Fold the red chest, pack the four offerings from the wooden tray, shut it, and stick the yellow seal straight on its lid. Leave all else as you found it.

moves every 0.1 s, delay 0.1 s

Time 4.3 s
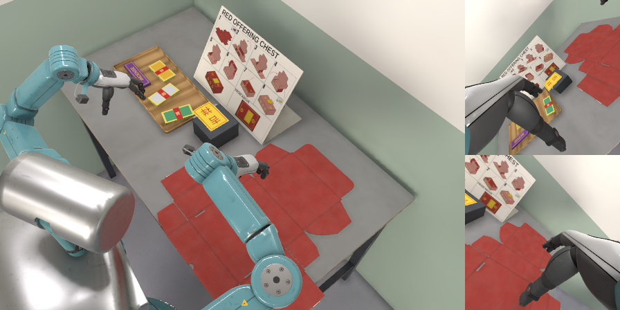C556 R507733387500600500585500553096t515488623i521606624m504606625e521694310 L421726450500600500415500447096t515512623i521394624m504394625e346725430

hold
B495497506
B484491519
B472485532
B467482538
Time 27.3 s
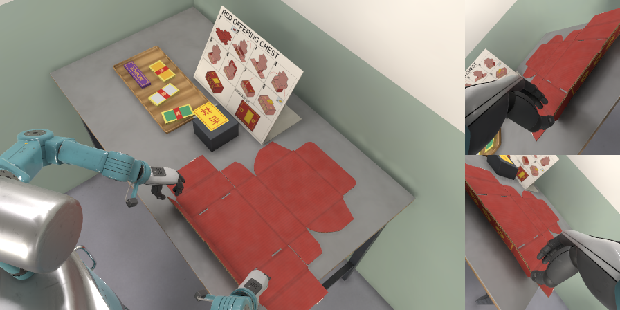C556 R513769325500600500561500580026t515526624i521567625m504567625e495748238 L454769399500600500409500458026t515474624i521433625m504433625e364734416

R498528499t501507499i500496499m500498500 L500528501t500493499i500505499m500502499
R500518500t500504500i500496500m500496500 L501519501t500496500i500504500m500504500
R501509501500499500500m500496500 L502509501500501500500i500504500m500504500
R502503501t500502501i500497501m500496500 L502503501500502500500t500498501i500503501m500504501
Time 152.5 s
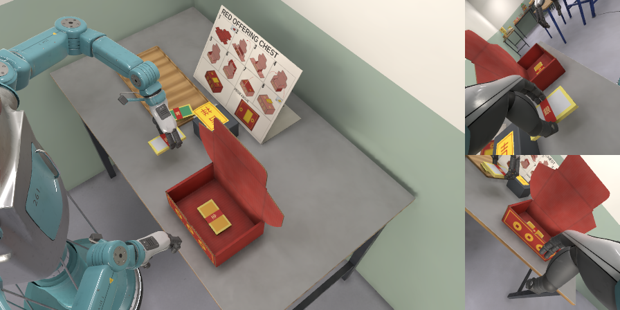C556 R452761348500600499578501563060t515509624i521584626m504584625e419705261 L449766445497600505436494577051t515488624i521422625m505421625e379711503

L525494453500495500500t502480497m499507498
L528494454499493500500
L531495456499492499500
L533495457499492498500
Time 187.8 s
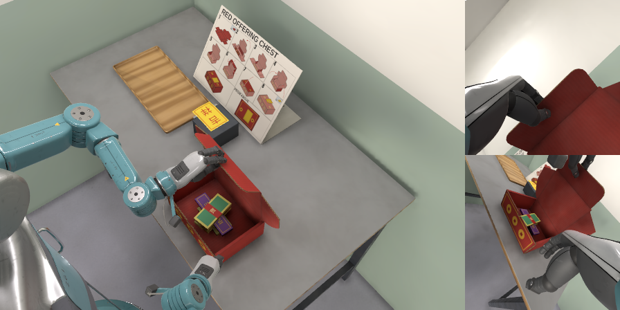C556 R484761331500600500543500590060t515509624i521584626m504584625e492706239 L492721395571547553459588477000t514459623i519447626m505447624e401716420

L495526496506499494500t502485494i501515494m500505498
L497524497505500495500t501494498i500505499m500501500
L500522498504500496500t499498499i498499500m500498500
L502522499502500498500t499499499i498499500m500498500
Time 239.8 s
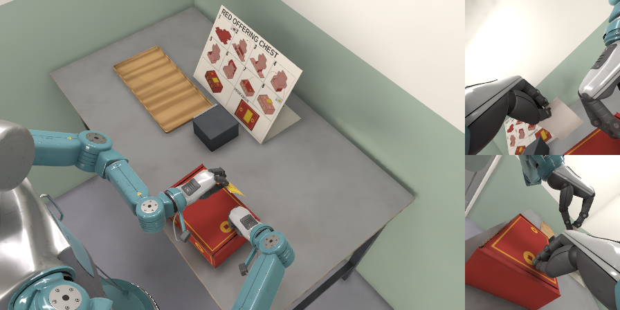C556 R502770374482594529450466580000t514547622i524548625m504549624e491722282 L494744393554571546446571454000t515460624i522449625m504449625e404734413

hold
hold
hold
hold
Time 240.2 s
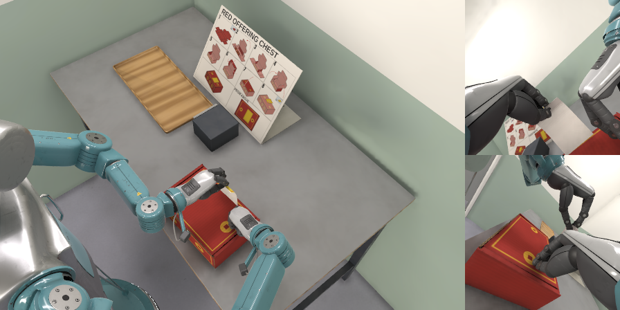C556 R502770374482594529450466580000t514547622i524548625m504549624e491722282 L494744393554571546446571454000t515460624i522449625m504449625e404734413

hold
L500504499
L499508499
L496508496
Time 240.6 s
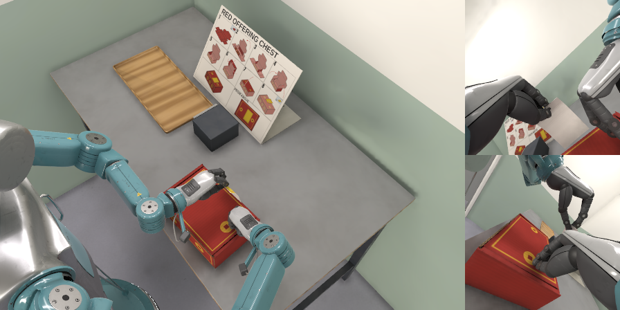C556 R502770374482594529450466580000t514547622i524548625m504549624e491722282 L494745393554571546446571454000t515460624i522449625m504449625e403734413

L493506494
L491505492
L489505491
L488507491
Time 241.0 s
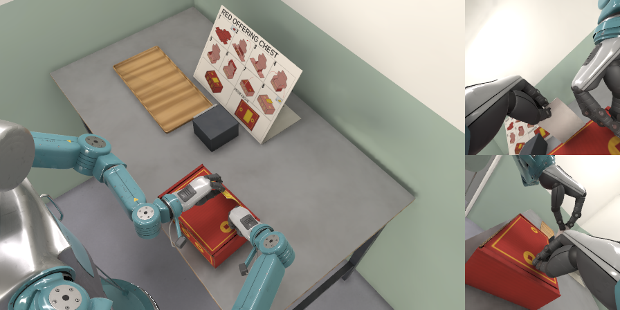C556 R502770374482594529450466580000t514547622i524548625m504549624e491722282 L490748390554571546446571454000t515460624i522449625m504449625e402736411

L489507491
L490508491
L490508491501500499500
L490508492
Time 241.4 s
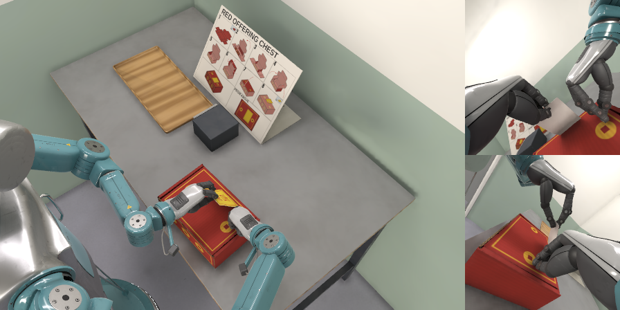C556 R502770374482594529450466580000t514547622i524548625m504549624e491722282 L486751386554570546447571454000t515460624i522449625m504449625e400739410

L491508493501500499500
L492508493501500499500e494509495
L493508494e493510494
L496505496500500499500e495507496
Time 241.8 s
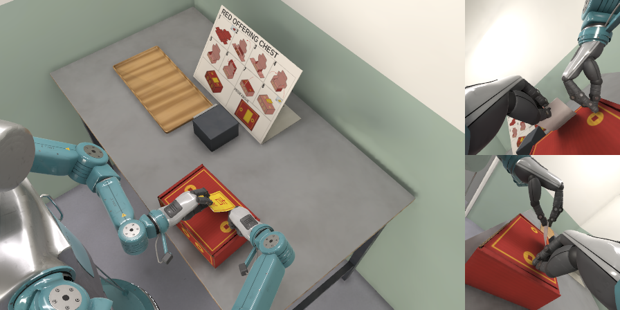C556 R502770374482594529450466580000t514547622i524548625m504549624e491722282 L482754383555569547448573456000t515460624i522449625m504449625e398742408

L499502499e498502498
L500501500
hold
hold
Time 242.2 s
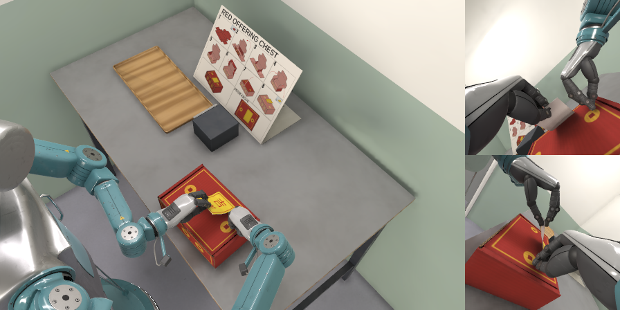C556 R502770374482594529450466580000t514547622i524548625m504549624e491722282 L481755382556568547448573456000t515460624i522449625m504449625e397744407

R500499502 L498502500
R499496504498500500500 L496504499501501500500e493507498
R499488509496500498500i496489495 L495506498501501499500e491510496
R497482514494499496500 L496507498501500499500e492509495
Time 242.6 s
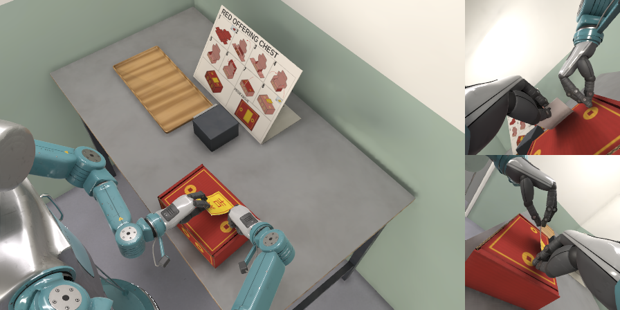C556 R502769375483595527450468580000t514547622i524548625m504549624e492721282 L480756382556568547448574456000t515460624i522449625m504449625e396745407

R491483520492499495500 L498506498501500499500
R484489524491499495500t502511496i495493497m500496498 L499506498501500499500
R480495526490500494500 L498506498501500498500
R478498526490500494500t502510496e505489526 L497507498501500498500e493507495
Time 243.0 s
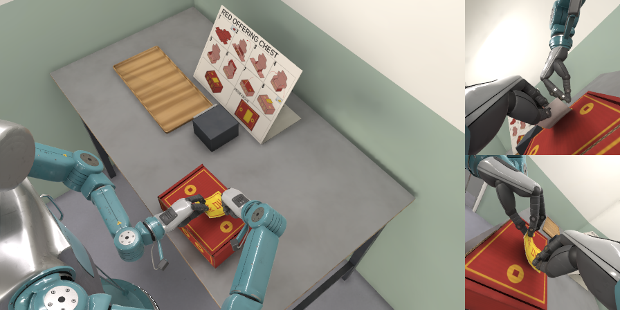C556 R498763383489598516447481583000t514547622i523549625m504549625e494717289 L479759381557566548449575457000t515460624i522449625m504449625e394748405

R479502522492500495500t503505498i499493497m500497499e503491524 L497506498501500499500e492509494
R482506516494500496500t502498500i501498499m500499500 L498505499e493507494
R489508507t502496500i501500500m500501500 L498505498
R495506501499500499500t501497500 L497507497
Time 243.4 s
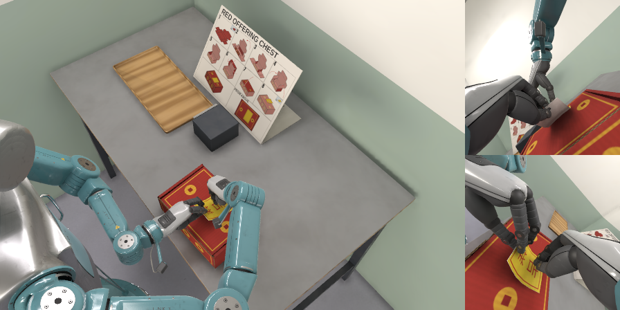C556 R490765390497600505446494584000t513546622i522550625m504550625e496714299 L478761380558565549450576458000t515460624i522449625m504449625e391750403

R497506498 L496509497
R498506498 L496509497
R498507498 L497507498
R498508498m499500501 L499505499
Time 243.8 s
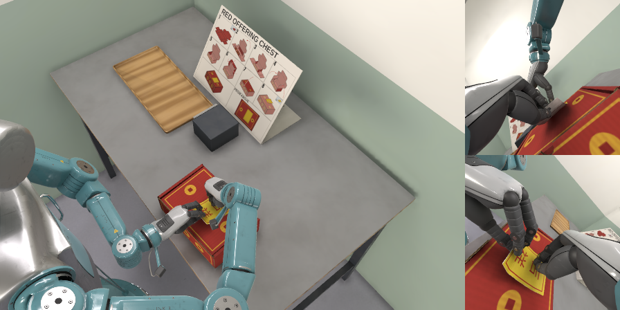C556 R488767390497600504446495584000t513545622i522550626m504550625e495714299 L477764379558565549450576458000t515460624i522449625m504449625e389752402

R498509499t500498500
R499509499
hold
Ri501501500
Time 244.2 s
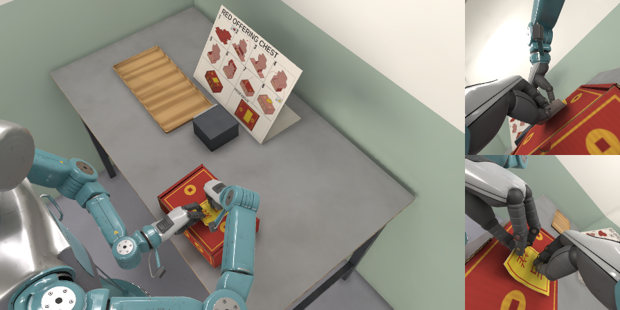C556 R488769390497600505446494584000t513544622i522550625m503549625e495716299 L477765379558565549450576458000t515460624i522449625m504449625e389752401

hold
Rm500502501
R500506498t500498500
R502506500 L501499501498500502500t500495499i499503499m500503499
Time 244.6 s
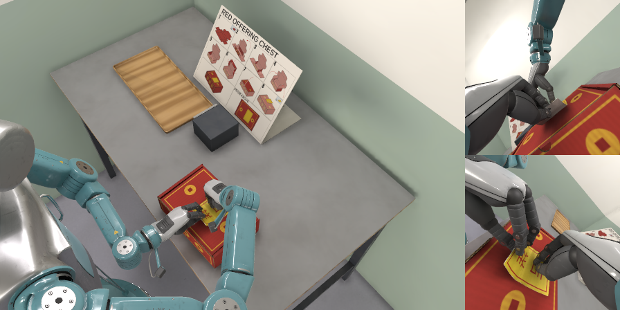C556 R488769390497600505447494584000t513544622i523550625m503549625e495716299 L477765379558565549450576458000t515460624i522449625m504449625e389752401

R505505503 L503498503494500507500t500499500i500501500m500501500
R508505505 L505498505490500512500t500501500i500499500m500499500
R510505507 L506499506489500514500t500502500i500498500m500498500e507494504
R510505507 L506500505489500514500t500500499i500500499m500500499e512490507
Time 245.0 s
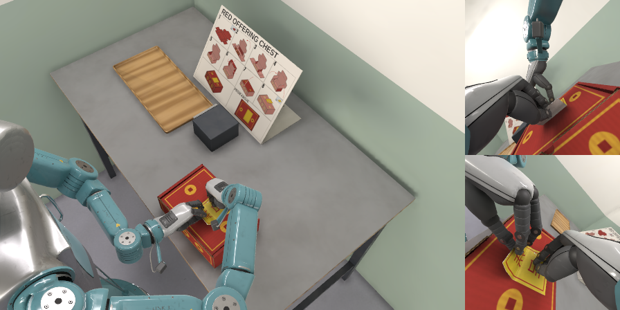C556 R489769391497600505446494584000t514543621i523550625m503549624e495716300 L478765380550576542442565451000t515461624i522448626m504448625e389752402

R511505508 L507500505489500514500i500499500m500500499e514487508
R511505507 L506501505488500514500t500505500i500495500m500495500e514486508
R510505507i499500500 L506502505488500514500t500512500i500487500m500487500e514485508
R508505505 L506503505488500515500t499509500i500493500m500493500e514484508
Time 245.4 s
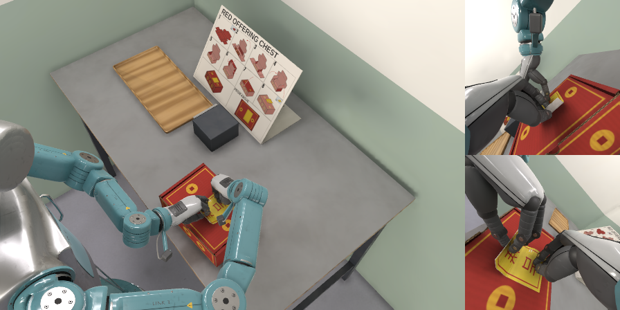C556 R493769394497600505446494584000t514543621i523550625m503549624e494716305 L479766381533590528431543442004t515463624i521445625m504445625e395747405

R505505503 L506503504488500515500t499513500i500492500m500491500e514483507
R503505501 L505503503488500515500t500508500i500497500m500497500e514483507
L504505502488500515500t501511500i500494500m500494500e513484506
L503506502488500515500t501509500i500495500m500495500e512484505
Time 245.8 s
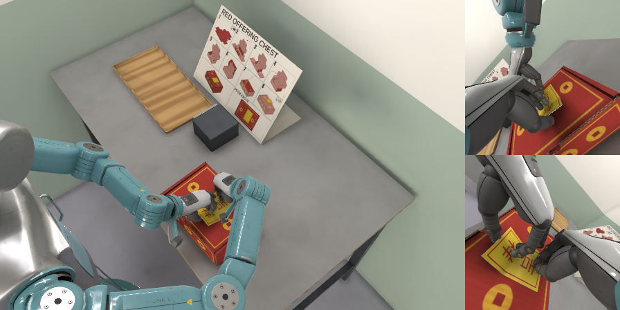C556 R494769396497600505446494584000t513542621i522549625m503548624e494716307 L481768383513599511425517436025t514475624i521435625m504435625e400740408

L503506501488500515500t501509500e511483504
L501505500490500512500t501510500i500495500m500495500e509486504
L499503499t500504500e505491504
L498504498498500502500t500499500i500494500m500495500e502495504
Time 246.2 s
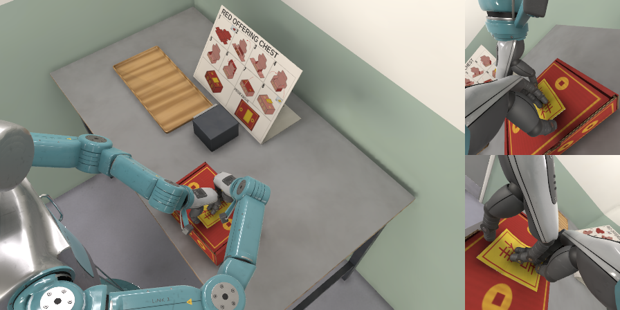C556 R494769396497600505446494584000t513542621i522549625m503548624e494716307 L481769382495600496424494435041t515485624i521429625m504429625e405733410

L498504498499500501500t500496501i500495501e501497504
L497504498499500502500t500499501i500492501m500494501e501497504
L497504498e501497503
L497504498t500504500i500491500m500495500e501496503
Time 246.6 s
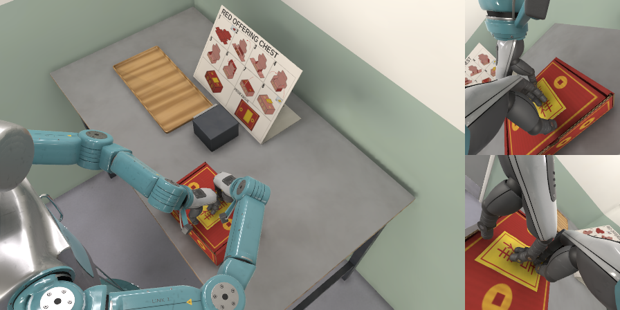C556 R494769396497600505446494584000t513542621i522549625m503548624e494716307 L480769381494600495424492435044t515483624i521424625m504424625e406731412

L498505499499500502500i500492500e501496504
L498505499t500505500i500491500m500496500e501496504
L498505499i501492500m501496500e501497503
L496505497499500502500i501492500e500497503
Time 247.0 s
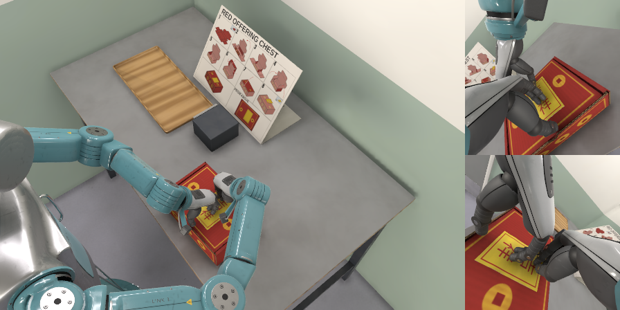C556 R494769396497600505446494584000t513542621i522549625m503548624e494716307 L479769380493600494424491436054t515487624i520418625m504418625e407729414

L493505495m501498500e500498503
L490505492499500502500e499499503
L489505491i501500500e499499502
L489505490498501503500i501504500m500502501e500499502
